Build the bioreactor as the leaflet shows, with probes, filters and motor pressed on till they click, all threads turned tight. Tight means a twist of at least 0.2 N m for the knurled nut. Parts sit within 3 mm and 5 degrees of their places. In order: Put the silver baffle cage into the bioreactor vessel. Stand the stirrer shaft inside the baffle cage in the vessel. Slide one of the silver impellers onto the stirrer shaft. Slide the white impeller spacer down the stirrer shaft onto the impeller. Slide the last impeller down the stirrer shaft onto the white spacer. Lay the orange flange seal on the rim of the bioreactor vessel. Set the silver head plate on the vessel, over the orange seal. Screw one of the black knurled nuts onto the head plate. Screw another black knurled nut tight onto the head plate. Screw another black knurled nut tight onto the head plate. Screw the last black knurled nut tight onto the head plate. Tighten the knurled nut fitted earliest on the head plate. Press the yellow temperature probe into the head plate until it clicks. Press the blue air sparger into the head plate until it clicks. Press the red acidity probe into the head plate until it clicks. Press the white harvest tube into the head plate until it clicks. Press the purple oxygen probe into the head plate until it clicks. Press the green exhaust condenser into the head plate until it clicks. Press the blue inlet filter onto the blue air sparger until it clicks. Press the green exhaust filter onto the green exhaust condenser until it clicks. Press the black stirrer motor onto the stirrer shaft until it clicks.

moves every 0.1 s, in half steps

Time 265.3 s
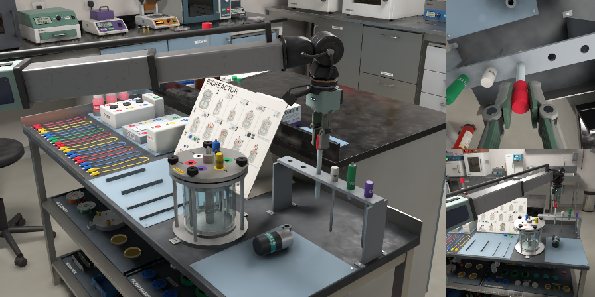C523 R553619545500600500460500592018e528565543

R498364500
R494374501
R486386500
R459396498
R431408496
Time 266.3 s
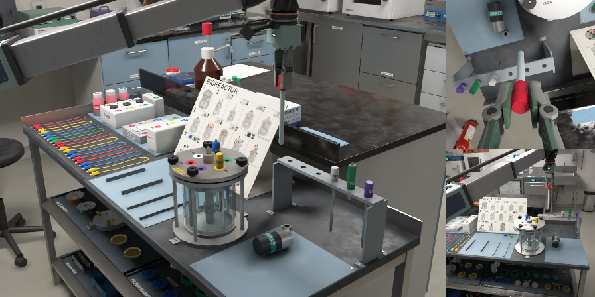C523 R526580544500600500460500592018e505531542

R362468498
R362474498
R360478498
R361486500
R359498502
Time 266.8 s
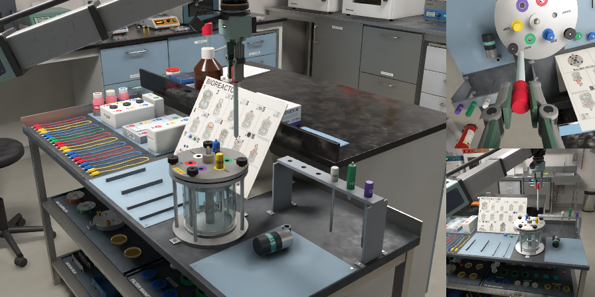C523 R499576543500600500460501592018e477527542

R363516504
R369534505
R390552506
R414566507
R444564506
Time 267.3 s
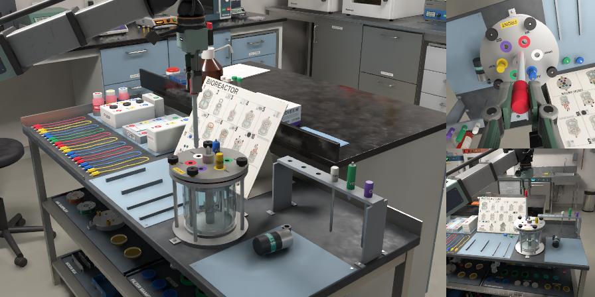C523 R476584545500600500460500592018e453534543

R466552505
R484532502
hold
hold
hold
hold
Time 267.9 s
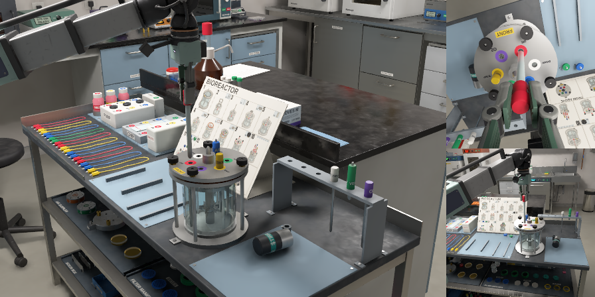C523 R473589545500600500460500592018e449540543

R500512500
R500524500
R500534500
R500540500
R500554500
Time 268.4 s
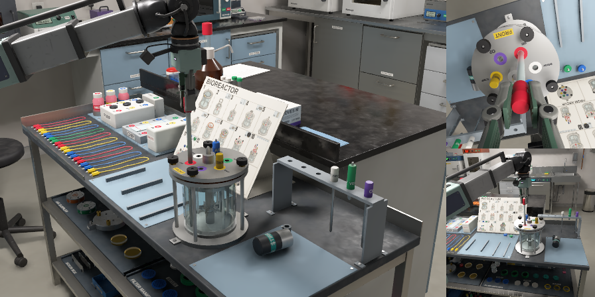C523 R473595545500600500460500592018e449544543

R500570500
R500590500
R500606500
R500614500
R500612500
